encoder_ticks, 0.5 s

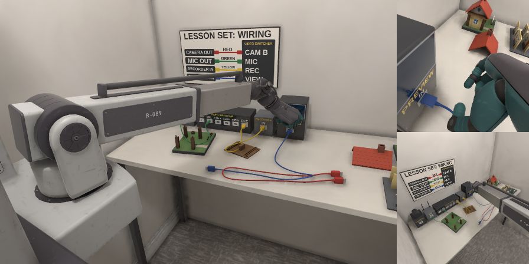R joints 11 81 235 -32 -51 94, 855 -226 101, 43 11 -90, 13 -99 -6, 11, tips 17 26 104, 17 69 105, 7 34 80, -8 30 75, -18 31 65. Torso joints 713. Base. Camera -205 -535 596, 73 53 -43, 56 -83 -8
2178,2969,235,1685,1463,3117,11,17,26,104,17,69,105,7,34,80,-8,30,75,-18,31,65,713,0,0,2048

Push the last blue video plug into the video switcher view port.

2179,2970,230,1685,1465,3108,9,17,27,104,18,68,105,6,36,87,-9,32,78,-18,33,71,713,0,0,2048
